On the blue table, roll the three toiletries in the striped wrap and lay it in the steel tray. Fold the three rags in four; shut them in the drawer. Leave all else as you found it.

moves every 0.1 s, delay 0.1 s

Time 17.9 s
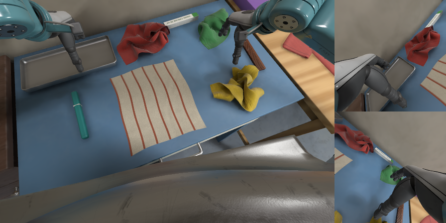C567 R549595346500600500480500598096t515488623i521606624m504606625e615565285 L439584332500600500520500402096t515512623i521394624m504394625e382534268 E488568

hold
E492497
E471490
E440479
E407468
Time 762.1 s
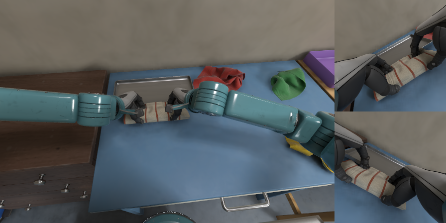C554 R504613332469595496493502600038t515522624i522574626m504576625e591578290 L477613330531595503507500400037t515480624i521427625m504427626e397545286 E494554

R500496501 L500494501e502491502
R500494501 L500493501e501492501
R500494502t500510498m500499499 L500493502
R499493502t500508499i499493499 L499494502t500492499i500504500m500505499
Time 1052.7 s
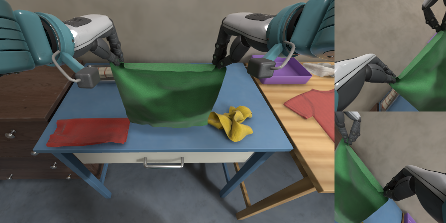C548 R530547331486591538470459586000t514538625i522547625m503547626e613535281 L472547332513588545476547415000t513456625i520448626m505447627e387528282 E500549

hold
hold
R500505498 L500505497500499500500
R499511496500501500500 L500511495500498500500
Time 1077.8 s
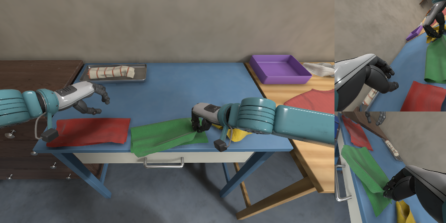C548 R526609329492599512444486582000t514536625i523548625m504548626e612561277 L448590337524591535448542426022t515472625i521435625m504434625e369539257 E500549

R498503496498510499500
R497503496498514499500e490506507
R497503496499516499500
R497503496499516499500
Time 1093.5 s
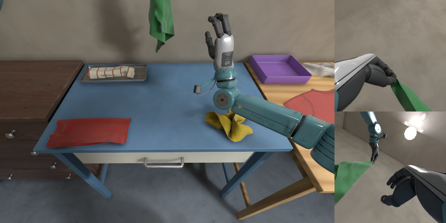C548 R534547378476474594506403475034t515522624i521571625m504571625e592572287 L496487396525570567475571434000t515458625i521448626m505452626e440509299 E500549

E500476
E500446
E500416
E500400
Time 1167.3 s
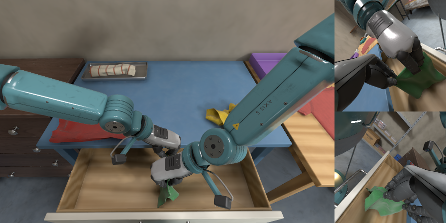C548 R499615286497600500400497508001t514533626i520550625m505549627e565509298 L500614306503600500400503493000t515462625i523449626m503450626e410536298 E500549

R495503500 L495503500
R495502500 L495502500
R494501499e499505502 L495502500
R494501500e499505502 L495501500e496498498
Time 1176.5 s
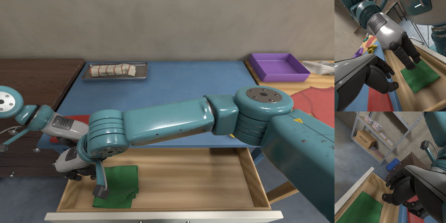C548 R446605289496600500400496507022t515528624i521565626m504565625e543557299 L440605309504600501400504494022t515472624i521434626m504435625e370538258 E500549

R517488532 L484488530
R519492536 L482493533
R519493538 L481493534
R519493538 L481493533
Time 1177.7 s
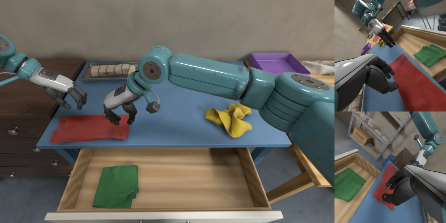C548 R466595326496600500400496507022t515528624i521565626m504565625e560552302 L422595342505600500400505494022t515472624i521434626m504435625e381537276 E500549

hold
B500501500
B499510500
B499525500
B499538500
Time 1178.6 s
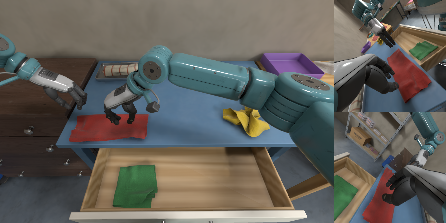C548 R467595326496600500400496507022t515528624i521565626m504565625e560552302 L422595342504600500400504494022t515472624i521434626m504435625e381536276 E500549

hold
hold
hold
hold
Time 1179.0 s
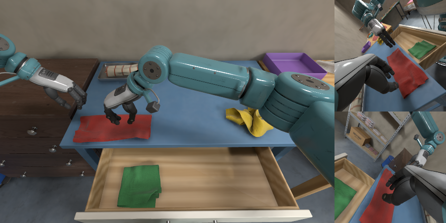C548 R466595326496600500400496507022t515528624i521565626m504565625e559552302 L421595342504600500400504494022t515472624i521434626m504435625e380537276 E500549

hold
hold
hold
R497503501t500498500i500502499m500502500 L506503501t500502500i500499500m500498500
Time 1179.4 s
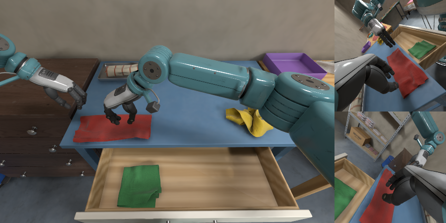C548 R466595326496600500400496507022t515528624i521565626m504565625e559552302 L422595342504600500400504494022t515472624i521434626m504435625e381536276 E500549

R493506501t500492500i500508499m500508500 L513506503t500507500i500493500m500492500
R489510502t500489500i500511500m500511500 L520510505t500510500i500490500m500489500
R485512502 L526512506
R484513502m500504500 L528513506
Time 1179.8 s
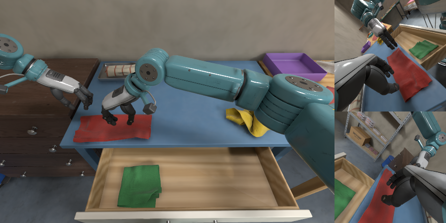C548 R464597326496600500400496507036t515522624i521572625m504572625e556553302 L426597343504600500400504494035t515478624i521428626m504428625e382538278 E500549

R484513502e483500498 L529513507t500502500i500498500
R484513502e483496499 L529514507
R484513503e482498498 L528514506500500501500
R485514503e482504496 L526514505
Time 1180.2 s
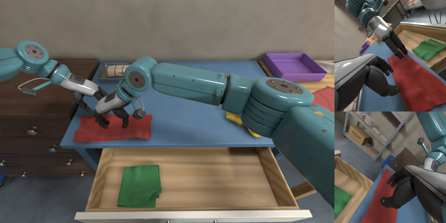C548 R457603327496600500400496507044t515517624i521576625m504576625e549554301 L439603346504600500400504494043t515482624i521424626m504424625e388540284 E500549

R487515502e483507494 L523515505
R489516501501500500500e486509494 L516517504
R492518500 L510518502
R495517500 L505516500
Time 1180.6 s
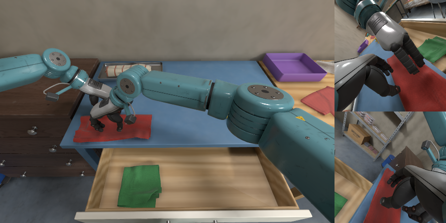C548 R451610328496600500400496507044t515517624i521576625m504576625e542556299 L448610348503600500400503494044t515482624i521424626m504424625e393543289 E500549

R497514500 L502513500
R499511500 L501511500e502503501
R500510500 L500510500e502502501
R500508500 L500508500
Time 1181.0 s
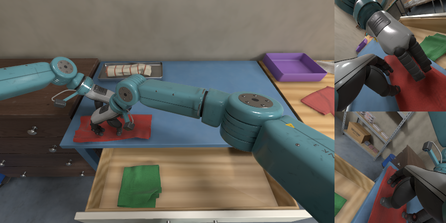C548 R450616328496600500400496507044t515517624i521576625m504576625e539560297 L450616348503600500400503494044t515482624i521424626m504424625e395546290 E500549

R500505500 L500506500
hold
Rt501501501
R500503500
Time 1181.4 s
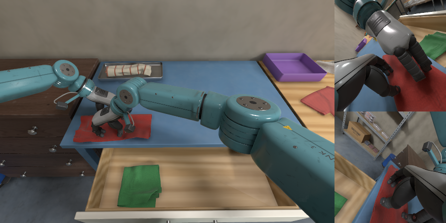C548 R450617328496600501400496507044t515517624i521576625m504576625e539561297 L450618349503600500400503494044t515483624i521424626m504424625e396547290 E500549

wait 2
Rt501506500i500495500m500495500 Lt500495500i500506500m500505500
L500503500
R500504500i500495500m500495500 Lt500495500i500506500m500505500
Rt501505500i500495500m500495500 Lt500495500i500506500m500505500
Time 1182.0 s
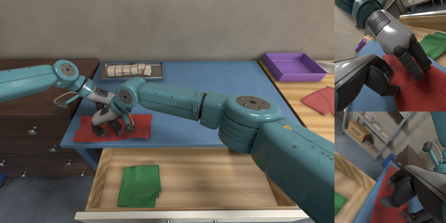C548 R450617328497600501400497507039t515518625i521573625m504573625e538560297 L450617349503600500400503494038t515481624i521428626m504427625e396547290 E500549

Rt501506500i500495500m500495500 Li500506500m500505500
Ri500495500m500495500 Lt500495500i500506500m500505500
Rt500507500i500495500m500495500 Lt500495500i500506500m500505500
Rt500507499i500494500m500495500 Lt501495500i500506500m500505500
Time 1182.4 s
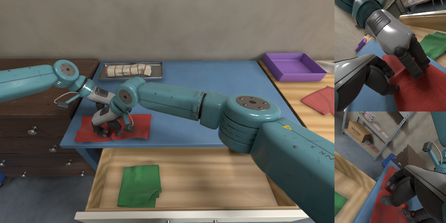C548 R450617328497600501400497507031t515521625i521567626m504567625e538560297 L450617349503600500400503494029t515478624i521435626m504433625e396547290 E500549

Rt500507499i500494500m500495500 Lt501494500i500507500m500505500
Rt501507500i500494500m500495500 Lt501494500i500507500m500505500
Rt501505500i500494500m500495500 Lt500493500i500507500m500505500
Rt501505500i500494500m500495500 Lt500493500i500507499m500505500
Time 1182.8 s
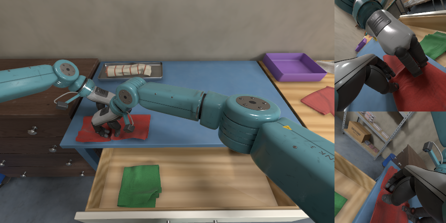C548 R449617328497600501400497507018t514527624i521560626m504561625e538560297 L450617349503600500400503494018t515474625i521442626m504439625e396546290 E500549

Rt501506500i500493500m500495500 Lt500493500i500508499m500505500
Rt500506500i500493499m500495500 Li500507498m500505500
Rt500507500i500492499m500495500 Lt500497499m500506500
Rt500502499i500493498m500494499 Lm500506500
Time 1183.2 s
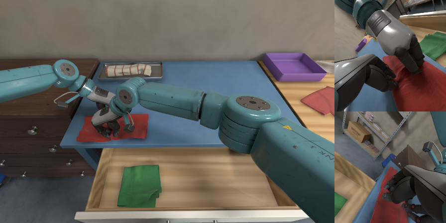C548 R449617328496600501400496507009t515530625i522554626m504555626e538560297 L450617349503600500400503494008t515470626i522449626m504445626e396546290 E500549

Rm500493499 Lt500498499m500507499
Ri499496499m500493499 Lt500492498i499501499m500502498
Rt501511498m500498498 L499503500t500486497i499505498m501502498
Rt502517496i498494497m501497497 Lt500482495i498508497m501503497
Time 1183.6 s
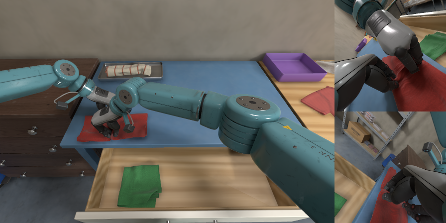C548 R449617328496600501400496507006t514529625i522549625m504551626e538560297 L450617349503600500400503494004t516470625i522451625m504450626e396547290 E500549

Rt502521495i499491496m501496497 L499503500t500484495
Li499509496m500504498
Ri499490496
Rt502519494
R500504500m500494497 L500504500
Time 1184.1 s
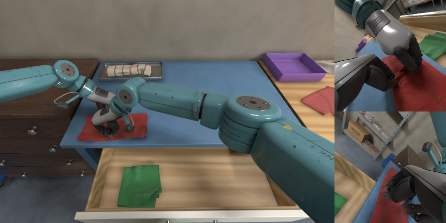C548 R449617328496600501400496507003t515533625i522550625m504552626e538560297 L450618348503600500400503494000t517465624i521450625m504450625e396547290 E500549

R499504500i498489496
hold
L500503500
hold
L500504500
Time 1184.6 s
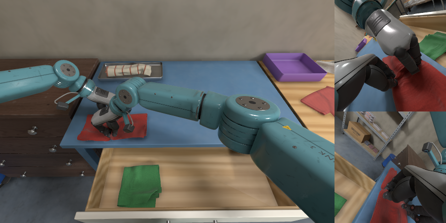C548 R449617328496600501400496507003t514533625i520549625m504552626e538560297 L450618348503600500400503494000t517465624i521450625m504450625e396547290 E500549

R499504501
L500503500
hold
R500505500 L501504500
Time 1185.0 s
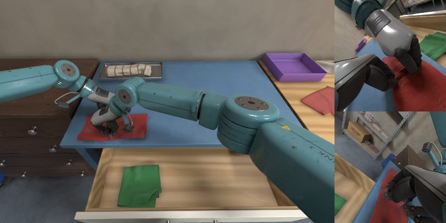C548 R449617329496600501400496507003t514533625i520549625m504552626e538560297 L450618348503600500400503494000t517465624i521450625m504450625e396547290 E500549

hold
R500504500
L500503501
hold
L500504500
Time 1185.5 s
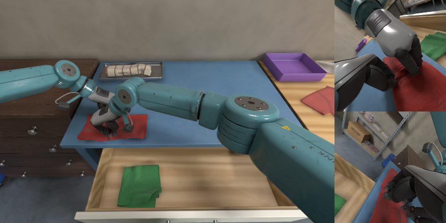C548 R449617329496600501400496507003t514533625i520549625m504552626e538560297 L451618349503600500400503494000t517465624i521450625m504450625e396547290 E500549

R500505500
hold
R500504500
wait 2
R500502500 L499501500
R500499500 L499497500500499500500
R500494500499501500500 L499492500
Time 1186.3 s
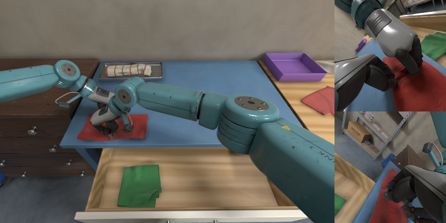C548 R449617328496600501400496507002t514533625i520549625m504552626e537560297 L451617348503600500400503494000t517465624i521450625m504450625e396547290 E500549

R501489500 L500488500
R501486500t503519494 L500485500
R500484500 L500483500
R500480500 L499480500
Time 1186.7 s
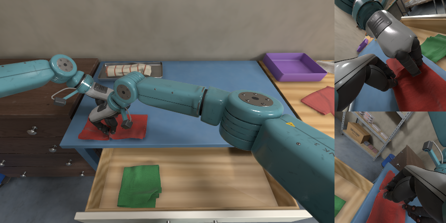C548 R449612328496600500400496508002t514533625i520549625m504551625e539558298 L450612348503600500400503493000t517465624i521450625m504450625e395544289 E500549

R500477500i500490496 L499477500
R500476500 L500475500e498486499
R500475500 L501475500e499485500
R501474499 L501475499e498486499
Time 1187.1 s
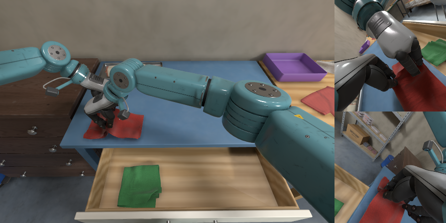C548 R449603328496600500400496508002t514533625i521549625m504551625e540554299 L450602348503600500400503493000t517465624i521450625m504450625e393540289 E500549

R502474498 L502475498
R504472496e507480505 L504472496
R505471494e509473505 L505470494
R506471492e510475504 L506470492
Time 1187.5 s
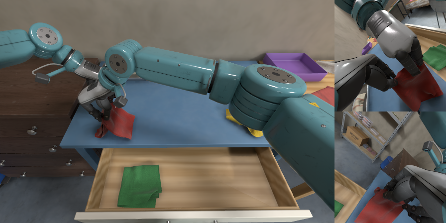C548 R450591327496600500400496508002t514533625i522549625m504551625e542547301 L452591347503600501400503493000t517465624i521450625m504450625e392534287 E500549

R508473492e510481504 L508473491
R513477489 L514478490
R521484487 L520484487
R529492484 L529491484
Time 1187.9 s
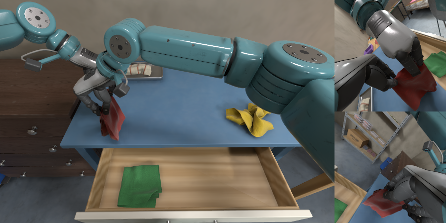C548 R455580323496600500400496508002t514533625i522549625m504551625e548538303 L456580343503600500400503493000t517465624i521450625m504450625e391528286 E500549

R535498482 L535498482499500499500e507491504
R538501481 L538501481e510490506
R539501480 L538501480e511492507
R538501480 L538501480
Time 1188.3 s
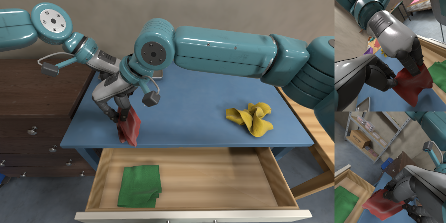C548 R469579315496600500400496508002t514533625i522549625m504551625e564537303 L471579335504600500400504493000t517465624i521450625m504450625e393524287 E500549

R535501482 L536501481
R522500488 L523500488
R508500495
R500501500
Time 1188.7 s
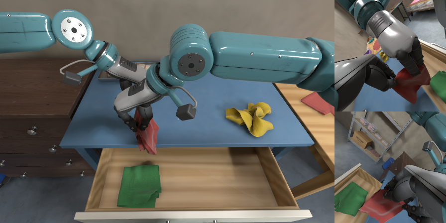C548 R481579309496600500400496508002t514533625i522549625m504551625e578537301 L483579329503600500400503493000t517465624i521450625m504450625e398521290 E500549

hold
hold
hold
hold
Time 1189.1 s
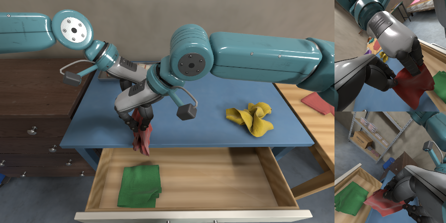C548 R481579309496600500400496508002t514533625i522549625m504551625e578537301 L483579329504600500400504493000t517465624i521450625m504450625e398522290 E500549

R515500492 L516501492
R532500484 L532501484
R540501480 L540500479e524485510
R539501480 L539500479
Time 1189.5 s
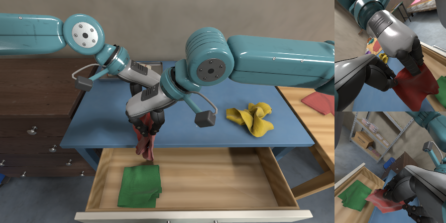C548 R490579304496600500400496508002t514533625i522549625m504551625e585537299 L491579324504600499400504493000t517465624i521450625m504450625e402520292 E500549

R537501480 L537501480
R538501480 L538501481
R538501481 L539501481e534484507
R538502482 L539502482e536485506
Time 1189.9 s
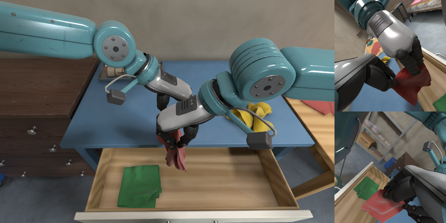C548 R506579296496600500400496508002t514533625i522549625m504551625e602539291 L507579316504600500400504493000t517465624i521450625m504450625e414514296 E500549

R538506486 L538506486e538490506
R539512491 L538512490
R540515494 L539514494
R540516495 L540515495
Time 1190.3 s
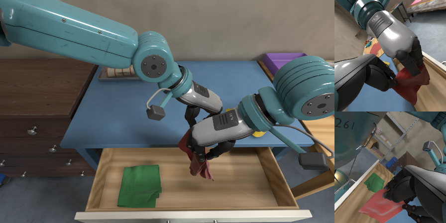C548 R522583290496600500400496508002t514533625i522549625m504551625e617541278 L524583310504600499400503493000t517465624i521450625m504450625e430510298 E500549

R539516496 L540516497
R539516497 L539517497
R539516497 L539516496501500500500e536521503
R539516497 L539516496e533529503
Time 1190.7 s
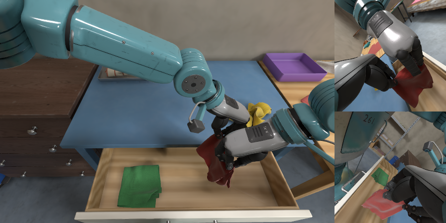C548 R539590288496600500400496508002t514533625i522549625m504551625e628543260 L541590309503600499400503493000t517465624i521450625m504450625e447515300 E500549

R539517497 L539516497e532533501
R538517497 L538516497e531535498
R532519497 L532519497e526536497
R524522498 L524522498e520536496
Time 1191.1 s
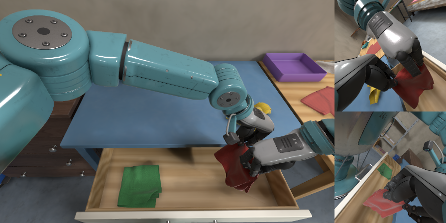C548 R556597287496600500400496508002t514533625i522549625m504551625e634541243 L557597307503600500400503493000t517465624i521450625m504450625e461529301 E500549

R515525499 L515525500e512533496
R508525499 L508525500e507530497
R504522500 L503522500e503524498
R503516501 L502516500e502517498
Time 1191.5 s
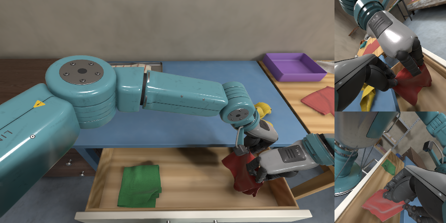C548 R561607286496600500400496508002t514533625i522549625m504551625e635541238 L563607306503600500400503493000t517465624i521450625m504450625e467543299 E500549

R501508500 L502508500
hold
hold
R500500500
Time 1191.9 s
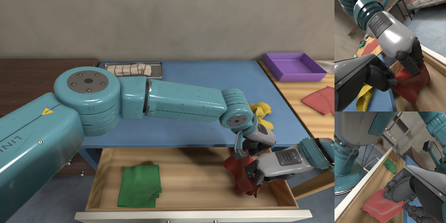C548 R562611286496600500400496508002t514533625i522549625m504551625e635542238 L563610306503600500400503493000t517465624i521450625m504450625e468547298 E500549

hold
hold
hold
hold
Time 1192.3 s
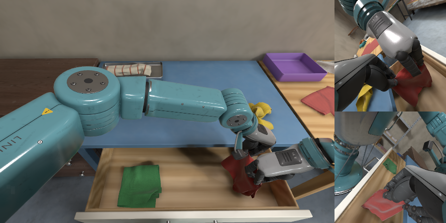C548 R562611286496600500400496508002t514533625i522549625m504551625e635542238 L563610306504600500400504493000t517465624i521450625m504450625e468547298 E500549

R500499501
hold
hold
hold
